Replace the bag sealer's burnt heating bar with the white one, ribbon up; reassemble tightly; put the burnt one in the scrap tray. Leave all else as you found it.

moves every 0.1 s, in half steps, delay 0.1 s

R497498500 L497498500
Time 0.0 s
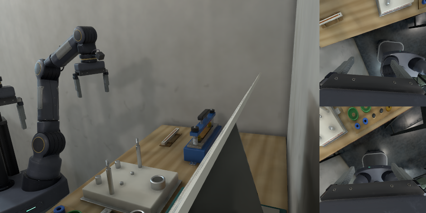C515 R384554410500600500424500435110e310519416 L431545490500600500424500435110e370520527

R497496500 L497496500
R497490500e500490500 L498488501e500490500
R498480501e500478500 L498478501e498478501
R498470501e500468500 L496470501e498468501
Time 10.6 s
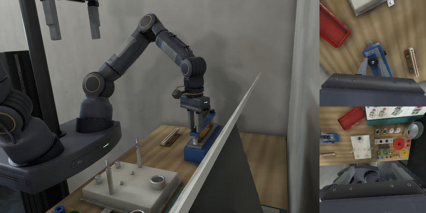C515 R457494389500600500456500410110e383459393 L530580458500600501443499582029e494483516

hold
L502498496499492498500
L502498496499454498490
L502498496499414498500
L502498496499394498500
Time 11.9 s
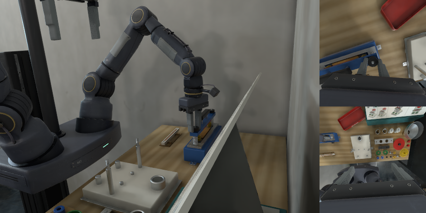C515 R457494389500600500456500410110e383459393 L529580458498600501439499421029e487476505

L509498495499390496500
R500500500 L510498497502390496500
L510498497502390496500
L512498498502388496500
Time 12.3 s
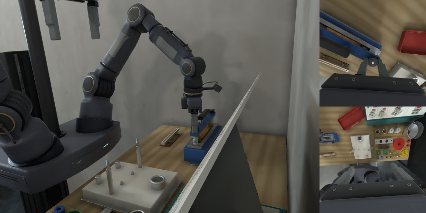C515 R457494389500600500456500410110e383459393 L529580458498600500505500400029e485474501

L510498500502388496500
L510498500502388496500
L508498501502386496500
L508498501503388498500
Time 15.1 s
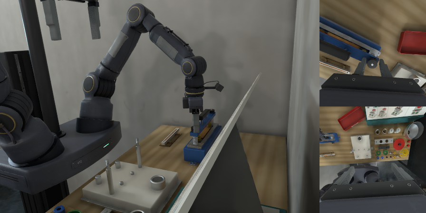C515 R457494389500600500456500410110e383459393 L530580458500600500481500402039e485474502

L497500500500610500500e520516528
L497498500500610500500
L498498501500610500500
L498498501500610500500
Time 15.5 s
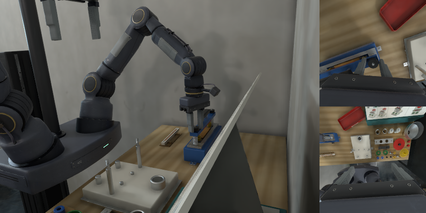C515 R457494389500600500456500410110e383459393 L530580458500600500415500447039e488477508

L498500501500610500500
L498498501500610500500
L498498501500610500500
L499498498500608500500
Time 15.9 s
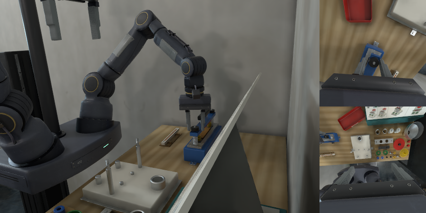C515 R457494389500600500456500410110e383459393 L530580458500600500404500527039e491480512

L497498500500602500483
L498498501500562500500
L498500501500524500500
hold
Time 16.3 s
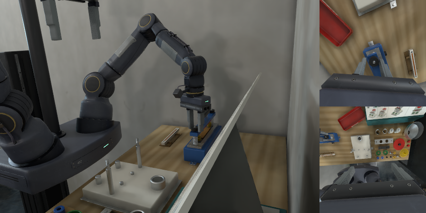C515 R457494389500600500456500410110e383459393 L530579458500600500442500581039e494483516

L500498497499500498500
hold
L502498496499492498500
L502498496499454498500
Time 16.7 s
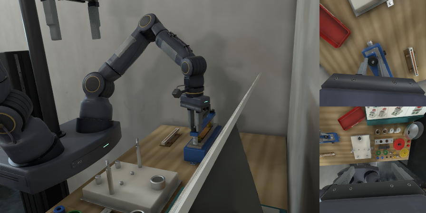C515 R457494389500600500456500410110e383459393 L530579458499600501443499582029e494483516

L502498496499412498490
L502498496499392498500
L503498495500386497500
L503498495500384497500e489488480
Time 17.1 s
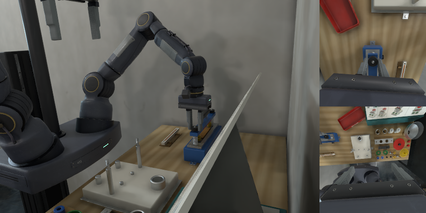C515 R457494389500600500456500410110e383459393 L530579458499600501410499544029e492480513

L505498493498388497500
L505498493498390497500
L507498492499390496500
L508498494499386496500
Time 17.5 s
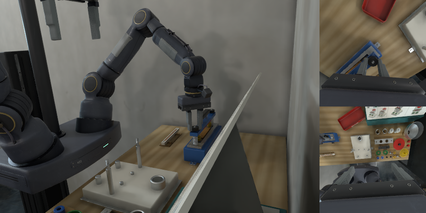C515 R457494389500600500456500410110e383459393 L529579459498600501407499463028e489478509

L508498494499386496500
L509498495499388496500
L509498495501388494500
L510498497502388496500
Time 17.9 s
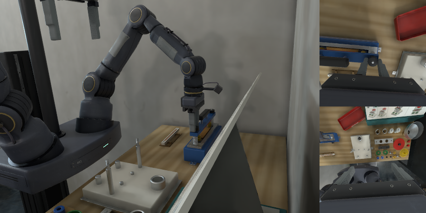C515 R457494389500600500456500410110e383459393 L529579458498600500465499406028e486475504

L510498497502386496500
L510498500502388496500
L510498500502386496500
L510498500502386496500
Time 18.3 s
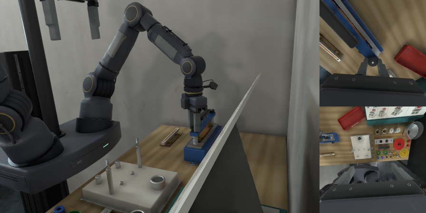C515 R457494389500600500456500410110e383459393 L529579458498600500544501410028e483473498

L508498501502386496500
L508498501500388497500
L507498502500388497500e488498472
L507498502502386499500
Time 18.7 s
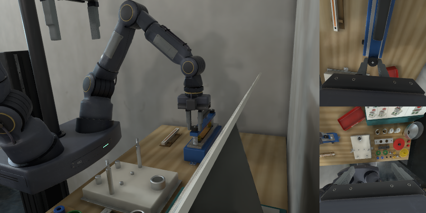C515 R457494389500600500456500410110e383459393 L529579457499600500598501482028e478471490

L505498503502388499500
L505498503502390499500
L504498502500394497511
L504498502500434497500
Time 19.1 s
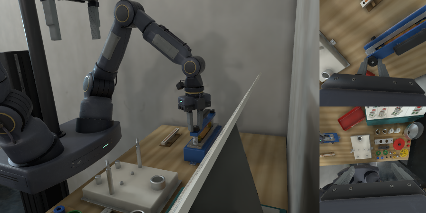C515 R457494389500600500456500410110e383459393 L530579457499600500581501559028e475471483

hold
L498498501502494499500
L498498501
hold
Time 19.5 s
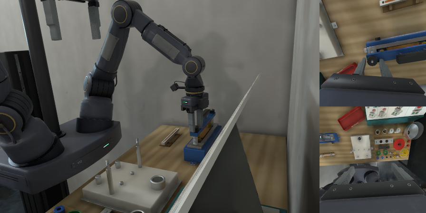C515 R457494389500600500456500410110e383459393 L530579458500600500568500574039e474471482

hold
hold
L498500501500546500500
L497500502500592500500
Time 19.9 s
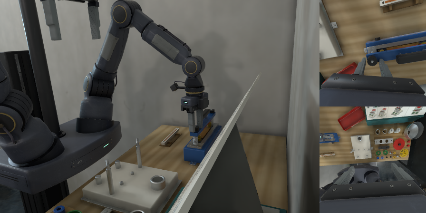C515 R457494389500600500456500410110e383459393 L530579458500600500570500572039e474471481

L497498502500610500500
L498498501498606501500
L498498501498610501500
L498498501500610500500
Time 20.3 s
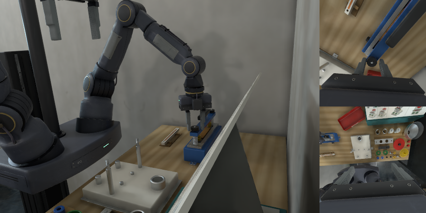C515 R457494389500600500456500410110e383459393 L530579458500600500600500499039e477471488

L498498501500610500500
L498498501500608500500e520508535
L498498501500612500500
L497500502500608500500
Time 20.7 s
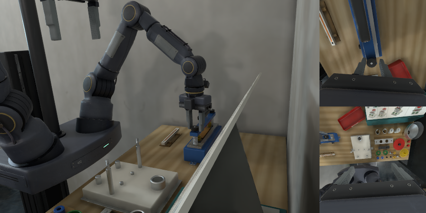C515 R457494389500600500456500410110e383459393 L530579458500600500567500426039e481472495

L496500501500610500500
L497498500498612501500
L498498501498608501500
L498498501500610500500
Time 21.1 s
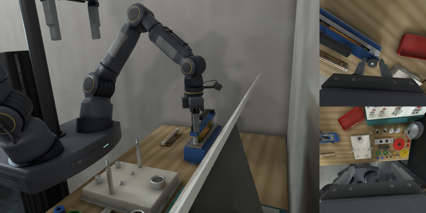C515 R457494389500600500456500410110e383459393 L530579458500600500481500402039e485474503

L497500500500608500500
L497500500500608500500
L498498501500610500500
L497498502500610500500
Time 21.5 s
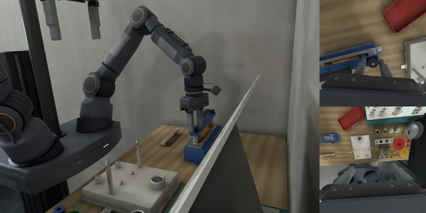C515 R457494389500600500456500410110e383459393 L530579458500600500421500439039e487476506

L498500501500608500500
L497500500500610500500
L497498500500610500500
L497498502500608500500
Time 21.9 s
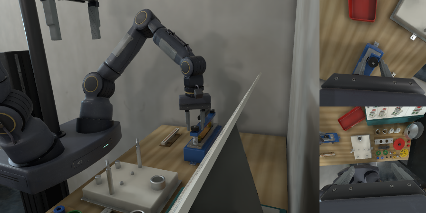C515 R457494389500600500456500410110e383459393 L530579458500600500404500527039e491479512

L498498501500608500500e517520525
L498498501500602500482
L498500501500564500500
L498500501500526500500
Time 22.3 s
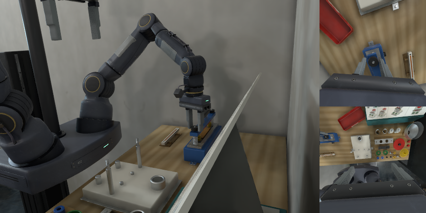C515 R457494389500600500456500410110e383459393 L530579458500600500439500579039e493482516

L497498500
hold
hold
L499498498499490498500
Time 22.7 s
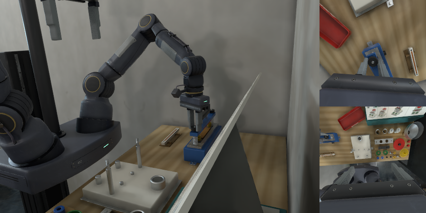C515 R457494389500600500456500410110e383459393 L530579458500600501443499582029e494483516

L499498498499454498500
L499498498499414498490
L499498498499394498500
L499498498499388498500
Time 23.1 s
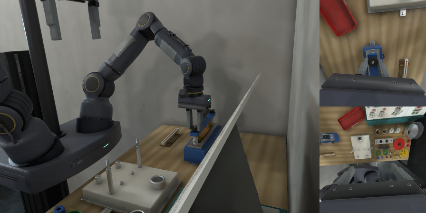C515 R457494389500600500456500410110e383459393 L530579458500600501414499551029e492481515

L499498498499390498500
L500498497499388498500
L500498497500390497500
L502498499500390497500
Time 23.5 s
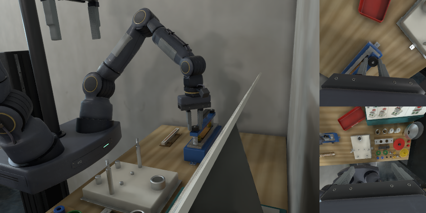C515 R457494389500600500456500410110e383459393 L529579458499600500408500461029e488477509

L502498499500390497500
L502498499500390497500
L502498499500390497500
L502498499500388497500
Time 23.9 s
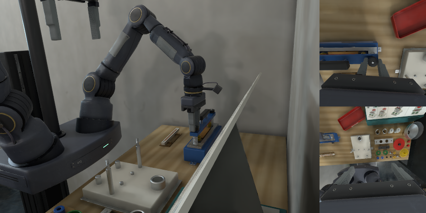C515 R457494389500600500456500410110e383459393 L529579458499600500455500411029e486475505

L503498500500388497500e490492477
L503498500502390499500
L503498500502390499500
L503498500502390499500
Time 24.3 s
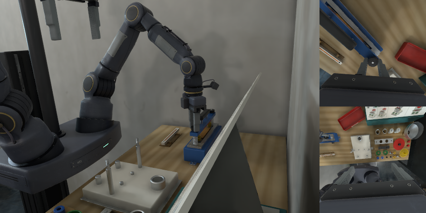C515 R457494389500600500456500410110e383459393 L529579458499600500545500411029e482473499

L503498500502390499500
L501498502502390499500
L502498503502388499500
L502498503503388500500
